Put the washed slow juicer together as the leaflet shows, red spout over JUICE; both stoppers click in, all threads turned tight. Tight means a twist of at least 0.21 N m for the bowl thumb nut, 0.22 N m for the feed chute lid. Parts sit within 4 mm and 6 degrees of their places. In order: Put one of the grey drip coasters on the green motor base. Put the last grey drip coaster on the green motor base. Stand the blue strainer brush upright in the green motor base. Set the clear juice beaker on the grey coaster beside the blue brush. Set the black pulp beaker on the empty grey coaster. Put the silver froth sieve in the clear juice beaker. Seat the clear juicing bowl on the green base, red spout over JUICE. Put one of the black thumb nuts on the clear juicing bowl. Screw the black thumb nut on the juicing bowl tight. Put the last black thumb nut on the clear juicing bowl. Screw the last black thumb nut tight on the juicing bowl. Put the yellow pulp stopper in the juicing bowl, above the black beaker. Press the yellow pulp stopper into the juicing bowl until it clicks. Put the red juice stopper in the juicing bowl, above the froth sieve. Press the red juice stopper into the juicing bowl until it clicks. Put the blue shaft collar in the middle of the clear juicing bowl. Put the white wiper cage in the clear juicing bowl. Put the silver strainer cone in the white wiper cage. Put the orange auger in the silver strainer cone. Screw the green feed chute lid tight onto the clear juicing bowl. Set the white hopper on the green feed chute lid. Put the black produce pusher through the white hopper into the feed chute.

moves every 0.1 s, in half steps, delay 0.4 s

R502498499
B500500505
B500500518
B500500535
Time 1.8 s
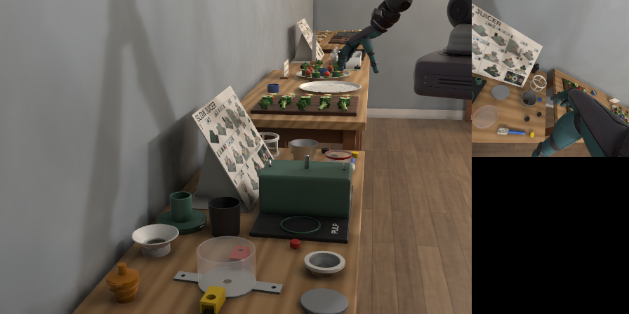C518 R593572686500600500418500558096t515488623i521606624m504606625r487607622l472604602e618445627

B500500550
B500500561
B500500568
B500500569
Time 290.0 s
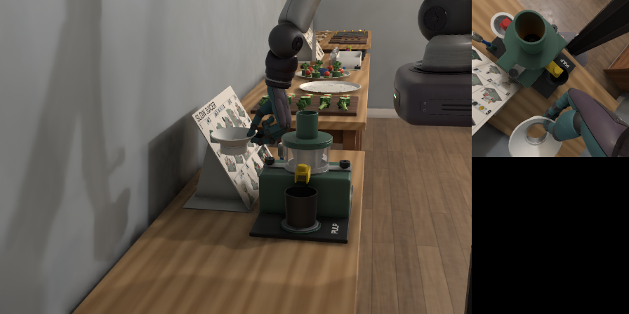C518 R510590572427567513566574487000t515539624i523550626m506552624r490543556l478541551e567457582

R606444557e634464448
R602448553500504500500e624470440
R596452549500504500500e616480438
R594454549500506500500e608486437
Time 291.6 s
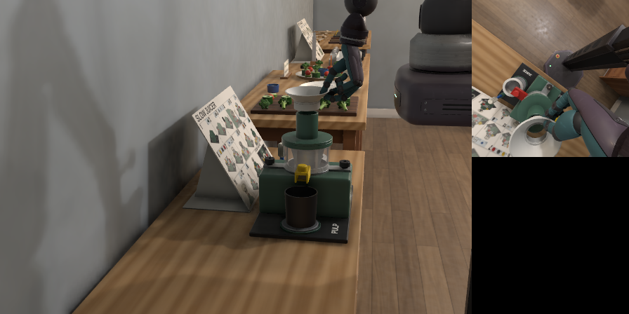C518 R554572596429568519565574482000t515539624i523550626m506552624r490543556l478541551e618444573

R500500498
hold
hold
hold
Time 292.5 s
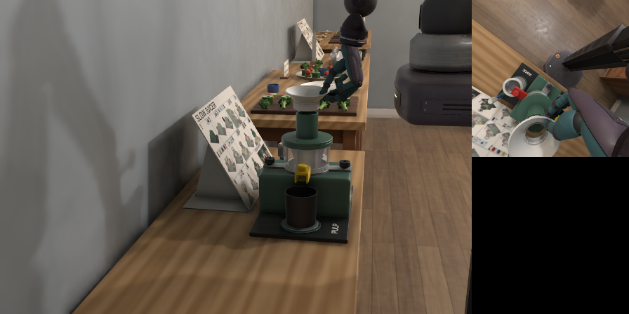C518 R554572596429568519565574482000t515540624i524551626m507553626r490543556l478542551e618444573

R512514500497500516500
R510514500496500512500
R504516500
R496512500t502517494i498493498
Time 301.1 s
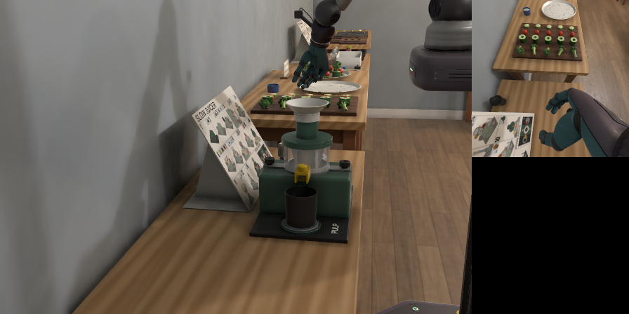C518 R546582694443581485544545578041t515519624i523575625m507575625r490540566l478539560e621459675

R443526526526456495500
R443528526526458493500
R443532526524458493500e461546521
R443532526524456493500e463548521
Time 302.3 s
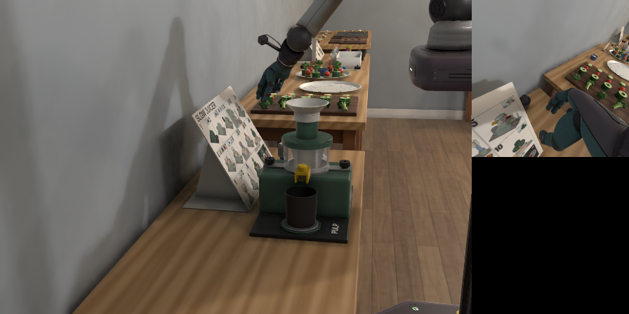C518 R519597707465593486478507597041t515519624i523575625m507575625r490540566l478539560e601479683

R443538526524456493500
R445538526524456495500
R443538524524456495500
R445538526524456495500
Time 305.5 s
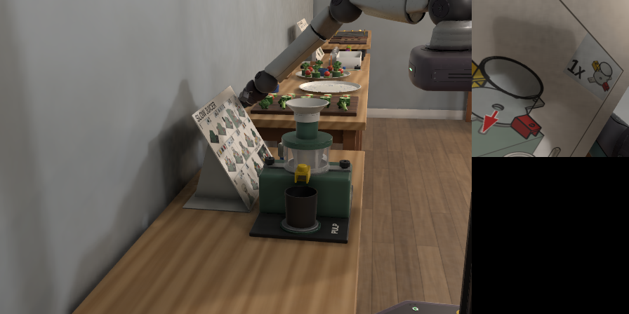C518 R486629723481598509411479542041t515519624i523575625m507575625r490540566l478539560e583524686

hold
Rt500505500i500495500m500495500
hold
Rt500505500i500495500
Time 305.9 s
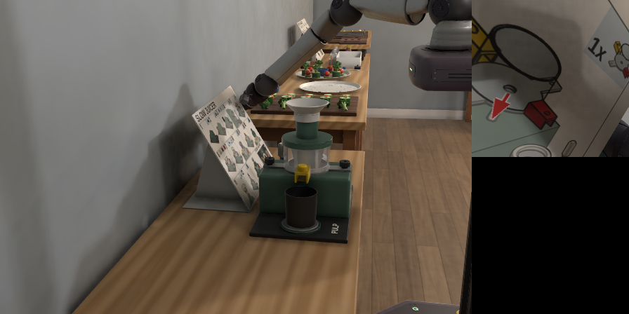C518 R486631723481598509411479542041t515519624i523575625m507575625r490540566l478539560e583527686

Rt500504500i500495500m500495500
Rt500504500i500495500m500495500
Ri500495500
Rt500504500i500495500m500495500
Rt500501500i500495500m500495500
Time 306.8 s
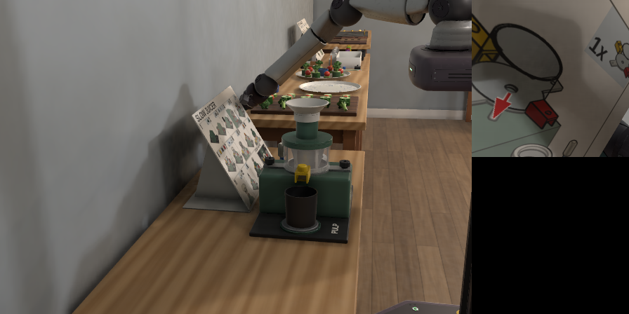C518 R486631723481598509411479542023t515526625i524564626m507565625r490540566l478539560e583527686

Ri499490497m500491497r500500497l501500497
Rm500491497r500500497l501501497
R502492498i498490497
R502462498r500500497l500500498
R502424500r500500497l500500498
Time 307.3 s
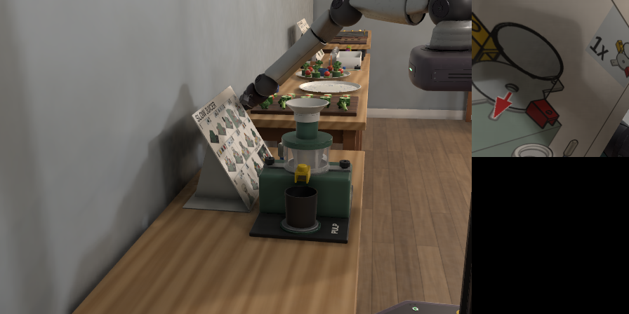C518 R486631723481598509411479542020t515528624i524563625m506564625r490540563l479539557e583527686

R502384500
R502362498
R502352498r500501498l500501498
R502348498
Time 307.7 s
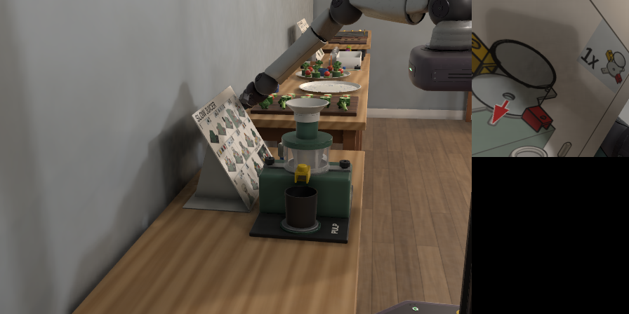C518 R486629723481598509411479542020t515528624i524563625m506564625r490540560l479539554e583526686

R502348498498500500500
R502346500r499501499l500501499
R502346498
R502346498e498396430
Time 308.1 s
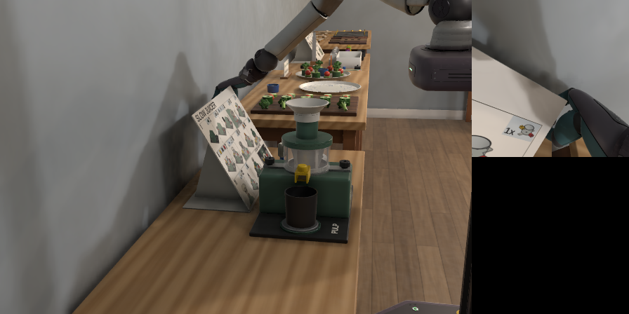C518 R486608723481598509412479542020t515528624i524563625m506564625r491540558l479540552e583507684

R504348494r500502499l500501500
R508350486
R519364461
R532384433
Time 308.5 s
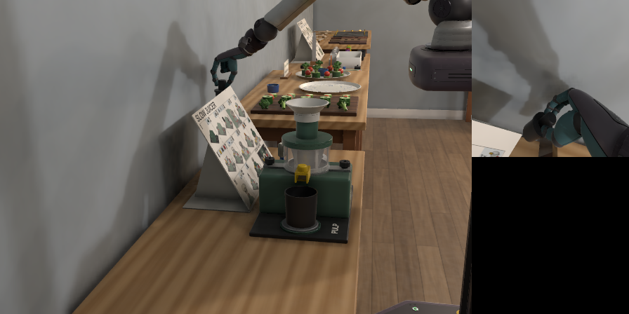C518 R486583723481598509412479542020t515528624i524563625m506564625r490541556l478541551e583488677

R547420403
R556454380
R562480370
R564492364
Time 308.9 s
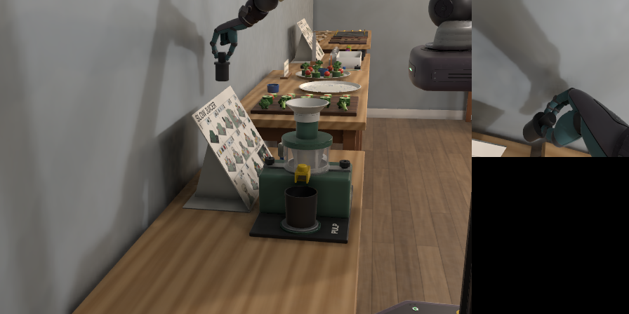C518 R487561720481598509412479542020t515528624i524563625m506564625r490543556l478542551e585472666

R564496362
R564498362
R564498362
R564498362
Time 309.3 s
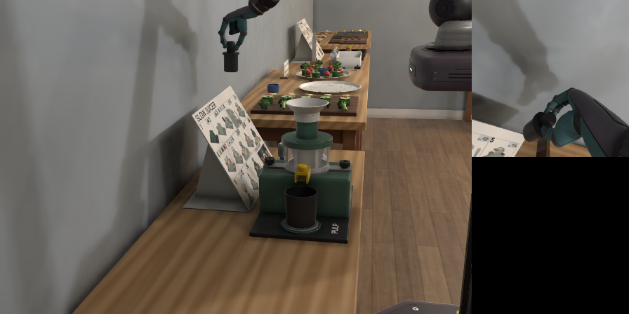C518 R496553702481598509412479542020t515528624i524563625m506564625r490543556l478542551e593457655

R566498364
R566498364
R566498364e544468423
R564498364
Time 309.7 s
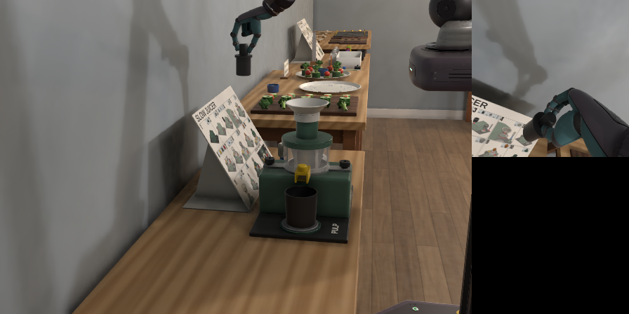C518 R506552679481598509412479542020t515528624i524563625m506564625r490543556l478542551e601448644

R566498364
R566498364
R566498366
R566498366
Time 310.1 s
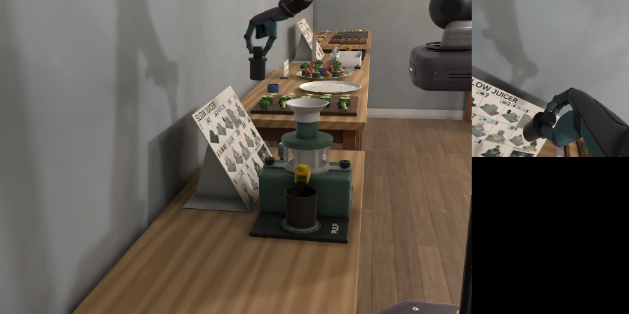C518 R515552657481598509412479542020t515528624i524563625m506564625r490543556l478542551e607442632

R566498366
R566498364
R566498366
R564500368
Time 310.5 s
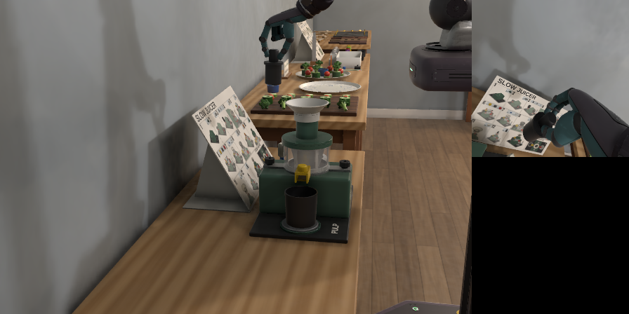C518 R525552635481598509412479542020t515528624i524563625m506564625r490543556l478542551e615439621

R557512386
R545520411
R528520445
hold
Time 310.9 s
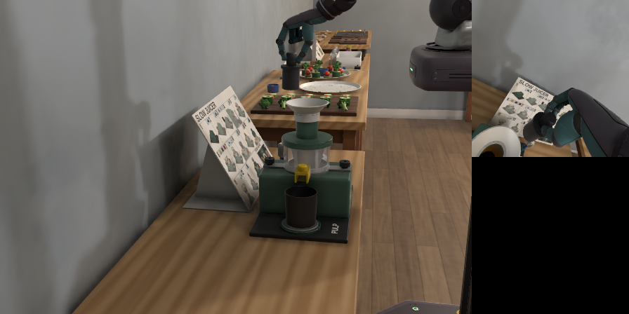C518 R535551613481598509412479542020t515528624i524563625m506564625r490543556l478542551e622437616

hold
hold
hold
hold
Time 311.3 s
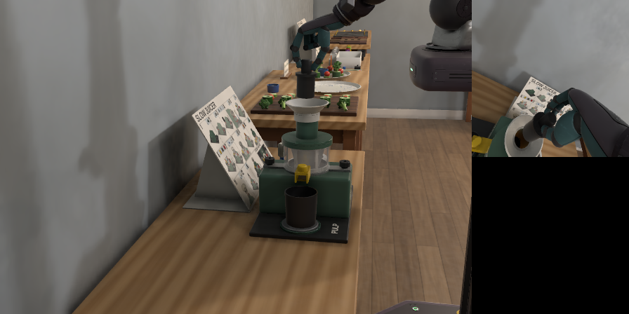C518 R542554599481598509412479542020t515528624i524563625m506564625r490543556l478542551e621437614

hold
R502500506
hold
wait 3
R500506500504500496500
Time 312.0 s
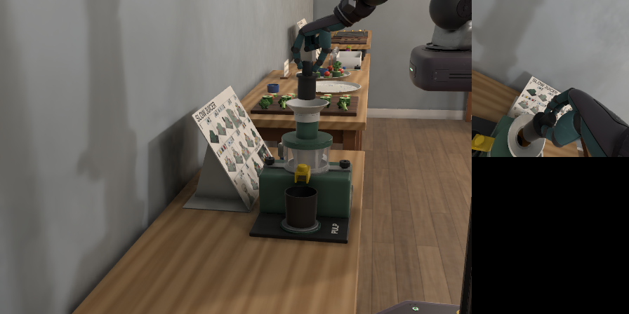C518 R542555598481598509412479542020t515528624i524563625m506564625r490543556l478542551e620438614

R500514496510500494500
R498522494514500492500
R496524492514500492500
R498524492514500490500
R498524492512500490500
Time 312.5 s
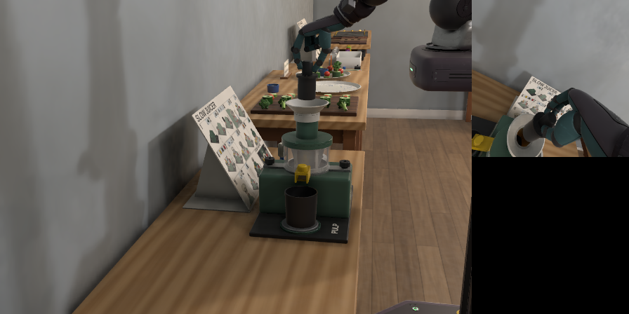C518 R542555599481598509411479542020t515528624i524563625m506564625r490543556l478542551e619438614

R500522494510500494500
R500522498
R500516496
R498512494
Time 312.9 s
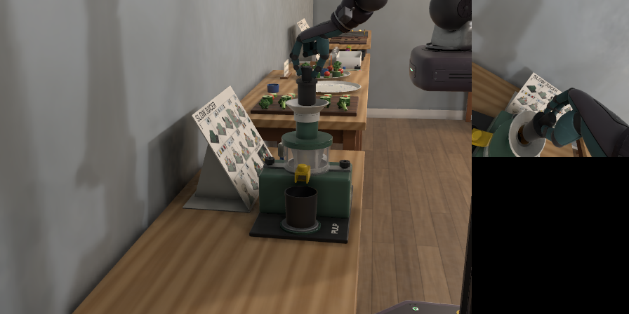C518 R542559598486598516411481540020t515528624i524563625m506564625r490543556l478542551e613439611

R500508500492500504500
R504508508486498506500
R511512520480500509500
R513516524478500511500
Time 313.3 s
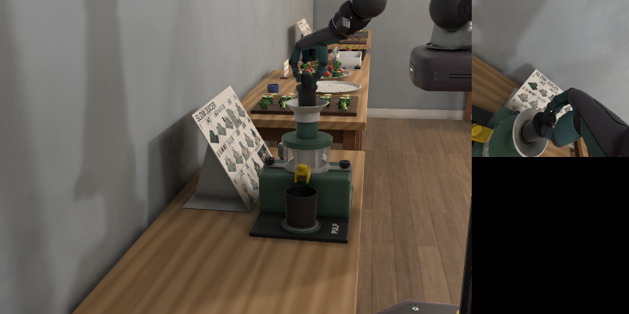C518 R541562597489597520410482540020t515528624i524563625m506564625r490543556l478542551e607441609

R513514520
R508508510490500504500
hold
hold
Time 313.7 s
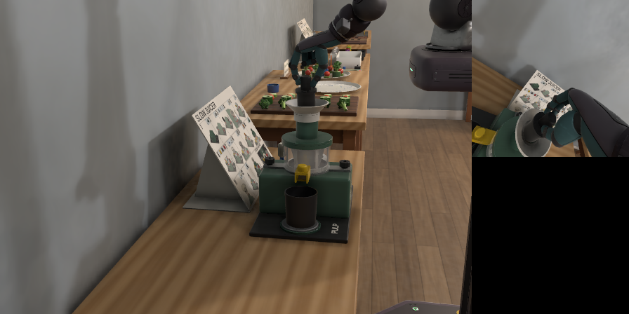C518 R541564597486598515410482540020t515528624i524563625m506564625r490543556l478542551e607441610

hold
hold
R502526502
R502550502
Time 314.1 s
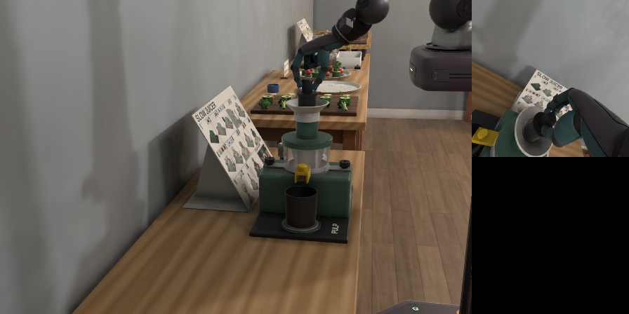C518 R542566599483598508411482542020t515528624i524563625m506564625r490543556l478542551e607441611

R502562502
R502554502
R502534502
hold
hold
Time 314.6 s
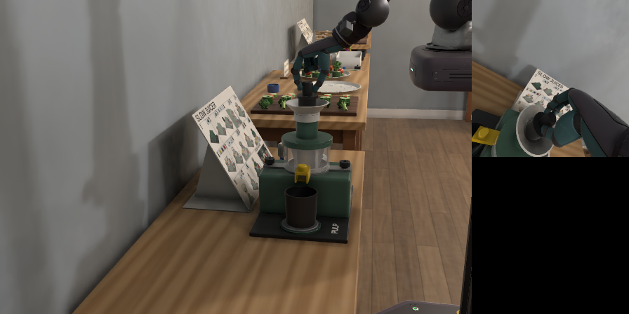C518 R542569599484598508411482542020t515528624i524563625m506564625r490543556l478542551e603443610

hold
hold
R502500502t501510498i499495499m500495498
Rt501500500i500499500m500499500
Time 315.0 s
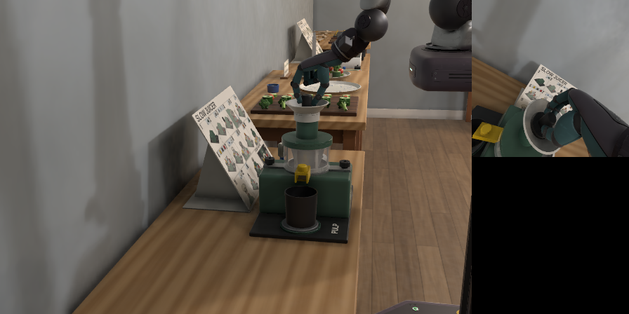C518 R542576599484598508411482542020t515528624i524563625m506564625r490543556l478542551e594447608

Rt500498500i500502500m500502500
Rt500496500i500504500m500505500
Rt500494500i500509500m500509500r500499502l500499501
Rt500494500i500508500r500497503l501498505
Rt500497500i500505500m500504500r500498506l500499503
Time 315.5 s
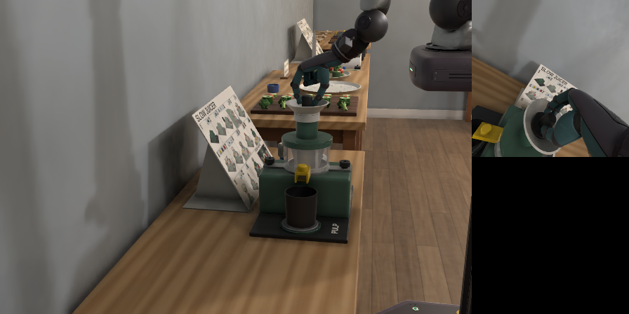C518 R542576599483598508411482542021t515527624i524563626m506564625r490543556l478542551e594447608

Rr500499504l501498506
R504484502t500501500
R504458502r500500502
R504428502r500500502l500500502
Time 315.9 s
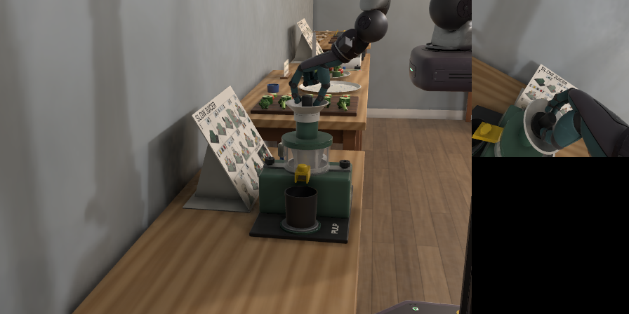C518 R542577599483598508411482542035t515521624i524571626m506572625r490542557l478541552e594447608

R502402502r500500502
R502388502r500500502
R502382500r500500502
R502386500r500500502
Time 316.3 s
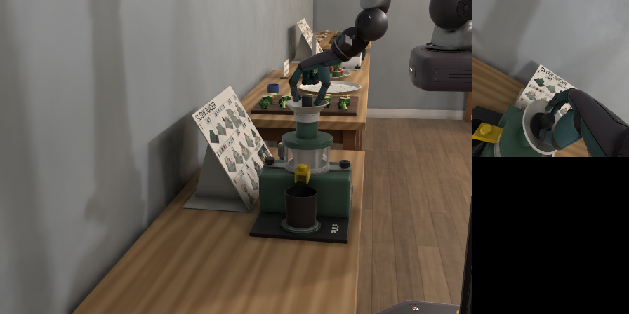C518 R542575599484598508411482542036t515521624i524572626m506573625r490540562l479539558e596446608

R504398500
R502422500
R502454502
hold
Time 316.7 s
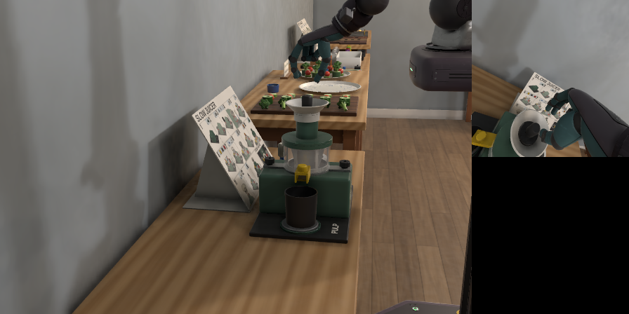C518 R542558599483598508411481542036t515521624i524572626m506573625r490540564l478539559e616438613

hold
hold
hold
hold
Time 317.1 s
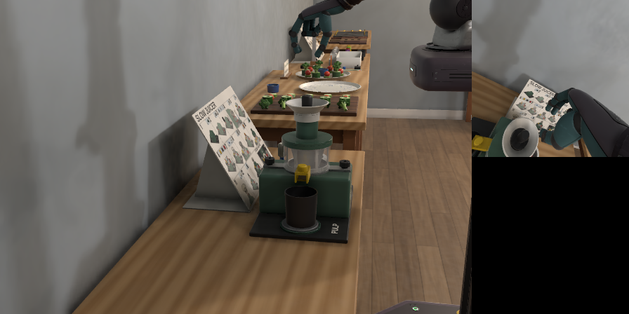C518 R542545599483598508411481542036t515521624i524572626m506573625r490540566l478539559e631436616

hold
hold
hold
hold
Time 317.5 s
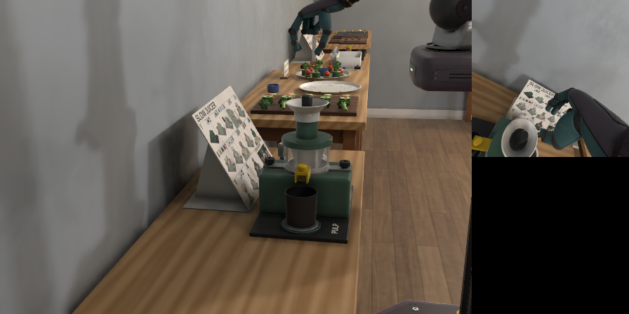C518 R542544599483598508411482542036t515521624i524572626m506573625r490540566l478539559e632436616

hold
hold
hold
hold
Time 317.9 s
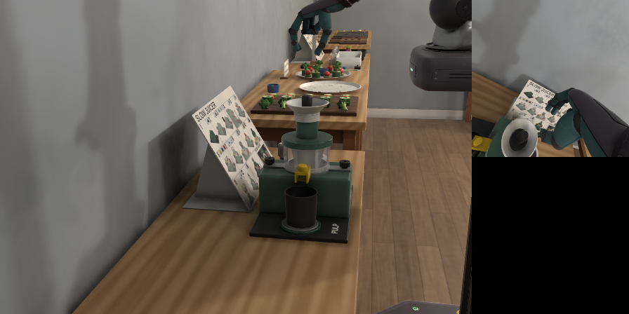C518 R542544599483598508411482542036t515521624i524572626m506573625r490540566l478539559e632436616

done
